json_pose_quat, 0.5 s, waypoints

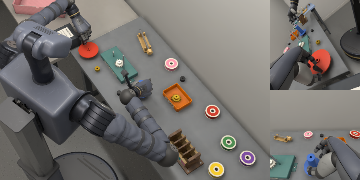R 469 -110 136, 35 54 -76, 84 -54 1, 29, tips 15 16 124, 15 77 125, 6 43 74, -10 41 66, -21 39 60. L 538 330 63, -3 -13 -99, 25 96 -14, 16, tips 15 -25 125, 15 -69 126, 7 -44 74, -10 -40 66, -21 -39 60. Base. Camera -386 -749 1732, 43 33 -84, 62 -79 0
{"right": {"position": [0.469, -0.110, 0.136], "rotation": [0.161, -0.822, -0.454, -0.303], "gripper": 0.029, "thumb": [0.015, 0.016, 0.124], "index": [0.015, 0.077, 0.125], "middle": [0.006, 0.043, 0.074], "ring": [-0.010, 0.041, 0.066], "little": [-0.021, 0.039, 0.060]}, "left": {"position": [0.538, 0.330, 0.063], "rotation": [0.008, -0.126, -0.990, 0.069], "gripper": 0.016, "thumb": [0.015, -0.025, 0.125], "index": [0.015, -0.069, 0.126], "middle": [0.007, -0.044, 0.074], "ring": [-0.010, -0.040, 0.066], "little": [-0.021, -0.039, 0.060]}, "base": [0.000, 0.000, 0.000]}

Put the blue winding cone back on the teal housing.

{"right": {"position": [0.467, -0.116, 0.134], "rotation": [0.172, -0.823, -0.441, -0.314], "index": [0.015, 0.076, 0.125], "middle": [0.007, 0.044, 0.074], "ring": [-0.010, 0.040, 0.065]}, "left": {"position": [0.539, 0.331, 0.062], "middle": [0.007, -0.044, 0.073]}}
